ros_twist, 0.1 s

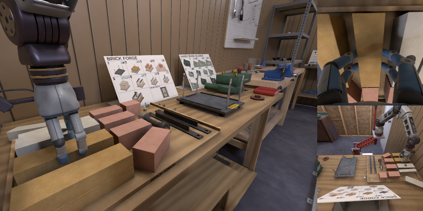R 467 -643 895, -1 -1 -100, 0 -100 1, 50, tips 18 -34 146, 18 33 146, -18 32 146, -18 -34 146. Base. Camera 500 -288 1096, -62 -71 -34, -75 66 -1

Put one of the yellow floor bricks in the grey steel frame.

twist: {linear: {x: 0.000, y: 0.001, z: 0.089}, angular: {x: 0.00, y: 0.00, z: 0.00}}
gripper: {position: 0.035}
thumb: {thumb_x: 0.000, thumb_y: 0.000, thumb_z: 0.000}
index: {index_x: 0.000, index_y: 0.000, index_z: 0.000}
middle: {middle_x: 0.000, middle_y: 0.000, middle_z: 0.000}
ring: {ring_x: 0.000, ring_y: 0.000, ring_z: 0.000}
cmd_vel: {linear: {x: 0.000, y: 0.000}, angular: {z: 0.00}}
